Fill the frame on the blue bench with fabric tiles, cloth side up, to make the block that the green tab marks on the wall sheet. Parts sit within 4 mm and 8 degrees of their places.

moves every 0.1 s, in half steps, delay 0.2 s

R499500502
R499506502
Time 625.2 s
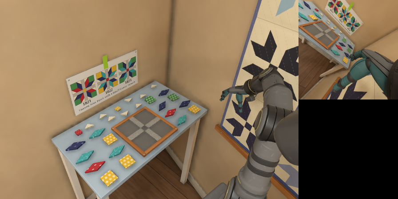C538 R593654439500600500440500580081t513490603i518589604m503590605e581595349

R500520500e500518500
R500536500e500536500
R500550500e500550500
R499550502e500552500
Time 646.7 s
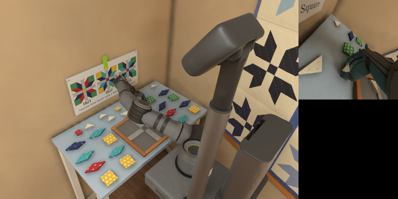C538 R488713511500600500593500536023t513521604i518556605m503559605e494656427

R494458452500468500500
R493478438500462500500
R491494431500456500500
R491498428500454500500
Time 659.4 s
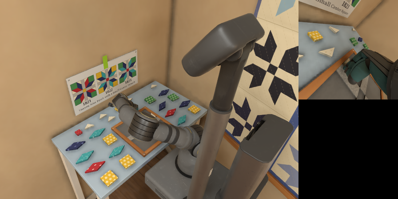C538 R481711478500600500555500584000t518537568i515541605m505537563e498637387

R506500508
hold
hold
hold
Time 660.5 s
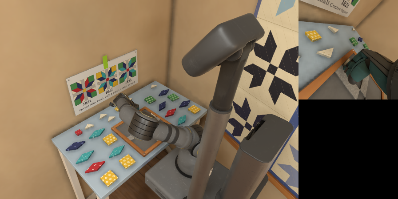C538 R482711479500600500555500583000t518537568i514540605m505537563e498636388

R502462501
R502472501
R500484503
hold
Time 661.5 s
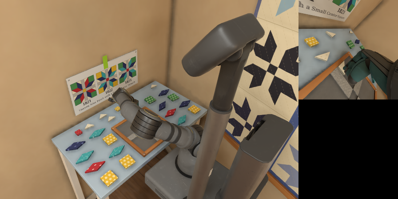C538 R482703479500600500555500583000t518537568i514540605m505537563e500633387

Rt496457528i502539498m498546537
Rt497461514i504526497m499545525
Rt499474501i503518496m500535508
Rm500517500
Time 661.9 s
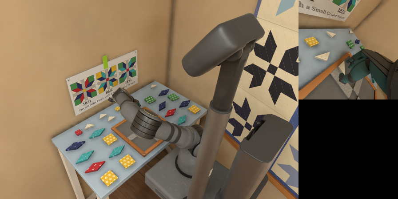C538 R482703479500600500555500583050t514508604i515576607m503564602e500633387

Rt500496499
hold
Rm500501500
hold
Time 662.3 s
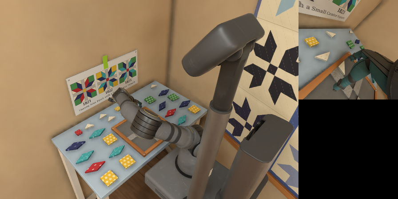C538 R482703479500600500555500583081t513490603i517586605m503589605e500633387

R503500503
R512500505501500498500
R523500510
R545500521503500497500
R569500531505500497500
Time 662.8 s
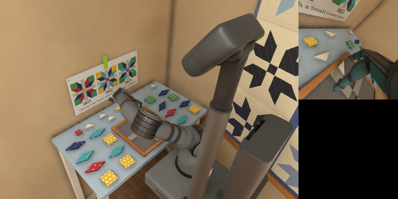C538 R483704479500600500555500584081t513490603i517587605m503590605e500633387

R591500542508500494500
R601502545508500494500
R595510543508500494500
R579518534
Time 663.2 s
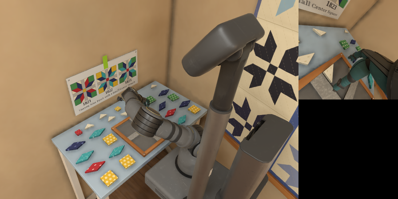C538 R496704485503600504555495583081t513490603i517587605m503590605e501632388

R553528522504500498500
R531534511
R516532506
R510524504
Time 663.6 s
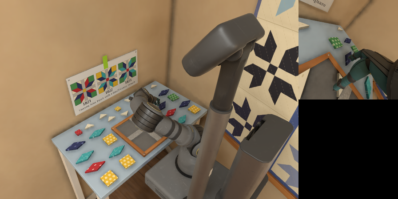C538 R509707490505600507555492583081t513490603i517587605m503590605e501630392

R507512504
R503506503
hold
hold
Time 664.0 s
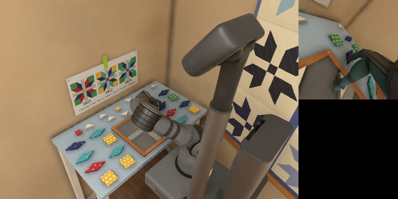C538 R511711491505600507555491583081t513490603i517587605m503590605e500632394

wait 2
R504498501
R506498502
R510500504
R510500504
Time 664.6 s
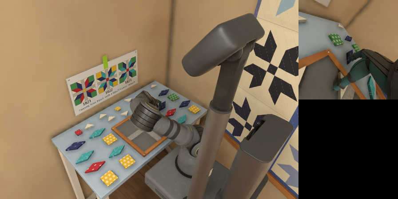C538 R511711491505600507555491583081t513490603i517587605m503590605e500632394

R510500504
R510500504
hold
hold
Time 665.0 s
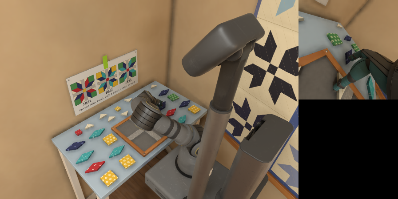C538 R513711491505600507555491583081t513490603i517587605m503590605e500631395

hold
R499494502499500502500
R496488502496500502500
R496474502493500505500
R499466502489500506500
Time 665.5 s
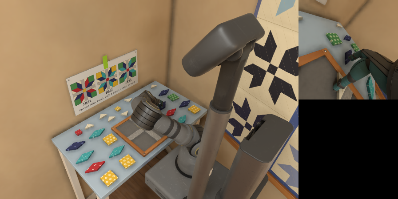C538 R513711492505600507555491583081t513490603i517587605m503590605e501631395

R500466503491500508500
R502476501492500506500
R502488501
hold
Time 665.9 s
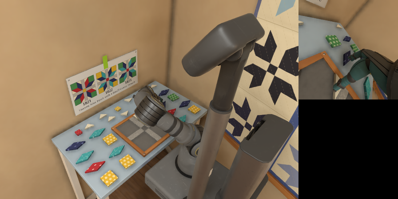C538 R512706491501600502555498584081t513490603i517587605m503590605e504626397

hold
hold
R490500496500496500500t500505501i500495500m500494500
R475500492500490500500t500510501i500490500m500488500
R452500482500482500500t499512501i501490500m500487500
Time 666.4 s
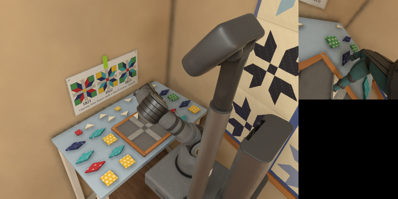C538 R512705491500600500555500584081t513490603i517587605m503590605e506625397

R430500474500472500500t499512500m500488500
R408500465500464500500t500511500i500493499m500488500
R395500459500458500500t500511500i500490500m500490501
R388500455500456500500t500504500i500497500m500499500
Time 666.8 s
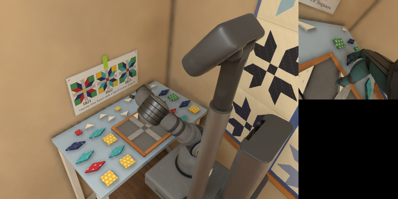C538 R505705489500600500546500589061t513502605i518575606m503576605e507624394

R386502454499456502500i500499500m500499500
R385500456499456502500i500499500m500499500
R386500457497454500500t500504500i500496500m500496500
R386500457500454500500t500501500i500498500m500498500
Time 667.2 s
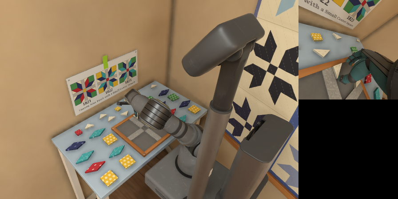C538 R485705481500600501521499598047t513510605i518569606m503569605e508624389

R388500455500454500500t500502500i500499500
R388500455499456502500t500506499i500496499m500497499
R388500455499456502500t500501500i500499500m500499500
R386500457499456502500
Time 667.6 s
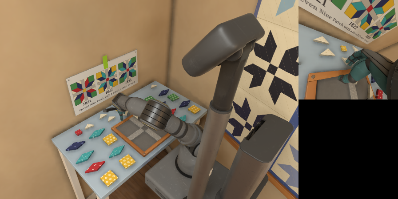C538 R465705473501600500493500600043t513511605i518567606m503566605e508624388

R386502457499454502500
R385500456499454502500
R388500455499454502500
R389502457499456502500
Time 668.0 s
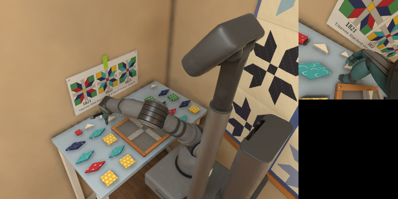C538 R444705465501600500466500594040t513513605i518566606m503565605e506626391

R392504459499458502500
R405510465499462502500
R423514470500468503500
R450518481500478503500
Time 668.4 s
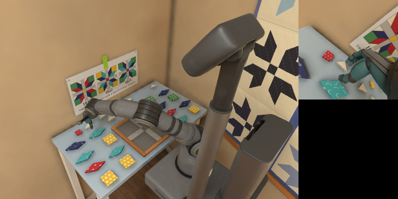C538 R423706457501600500441501581040t513513605i518566606m503565605e501630396

R472520489
R489514498499496502500
hold
hold
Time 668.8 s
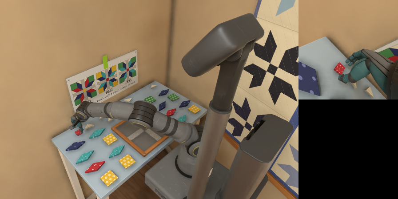C538 R412709452501600500430500571040t513513605i518566606m503565605e497635400

hold
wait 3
R504498501
hold
hold
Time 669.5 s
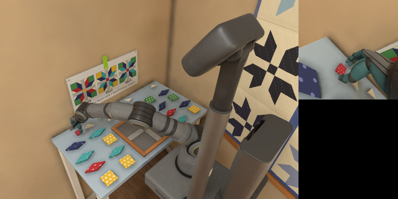C538 R412710452500600500429500571040t513513605i518566606m503565605e497635401

hold
R497510503500498500500
R495520503t500503500i500497500m500498500
R495528503t500504500
R496526502t500502500i500498500
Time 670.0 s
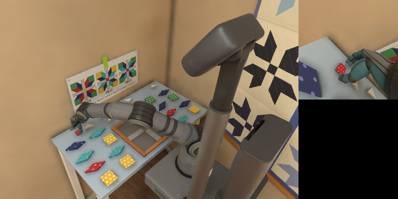C538 R412710452500600500429500571040t513513605i518566606m503565605e497635401

R499516502
hold
hold
Rt500503500i500496500m500497500
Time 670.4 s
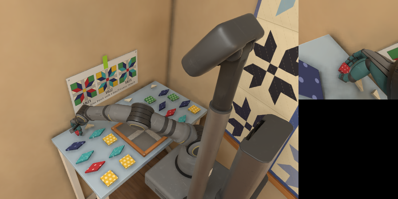C538 R411715452500600500429500570035t513515605i518563606m503563605e495638401

Rt500508500i500491500m500491500
Rt500512500i500488500m500488500
Rt500503500i500498500m500499500
Rt500506499i500497499m500501499
